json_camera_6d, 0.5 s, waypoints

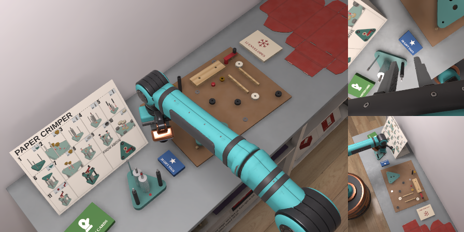R -45 45 1416, 7 57 82, 98 -21 6, 32. Camera 1403, -7 -57 -82
{"arm": {"position": [-0.045, 0.045, 1.416], "rotation": [-0.207, -0.795, 0.570, 0.976, -0.209, 0.064], "gripper": 0.032}}

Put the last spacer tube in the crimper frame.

{"arm": {"position": [-0.005, -0.103, 1.565], "rotation": [-0.207, -0.798, 0.565, 0.976, -0.211, 0.060], "gripper": 0.032}}
